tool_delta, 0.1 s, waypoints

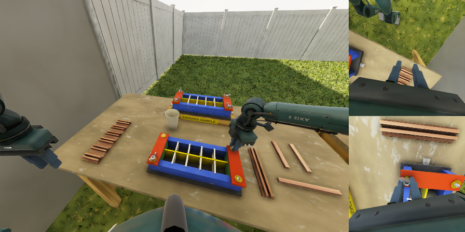R 271 433 331, 0 100 0, 9 0 -100, 17. L -369 320 183, 0 100 -1, -100 0 -2, 30. Base. Head 0 38. Camera 535, 0 62 79, 100 0 0

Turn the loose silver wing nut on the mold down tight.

R501500500500500502513 L501500500 B500501499 E502499
